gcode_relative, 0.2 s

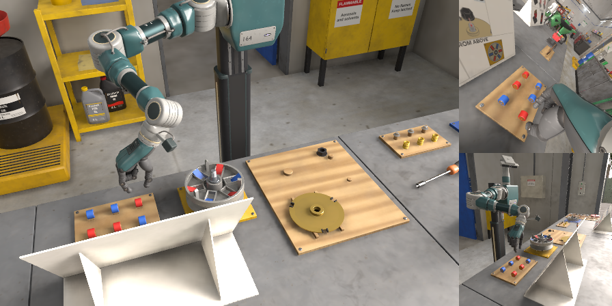R 493 -508 940, 0 0 -100, 4 -100 0, 19, tips 15 23 124, 15 70 126, 6 43 74, -10 40 66, -22 40 59. Base. Camera 1333 -544 1670, -74 27 -62, 36 93 -3

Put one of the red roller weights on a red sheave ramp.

G91 G1 X0.5 Y-0.6 Z-1.0 A0.0 B0.0 C-0.5 S18.5
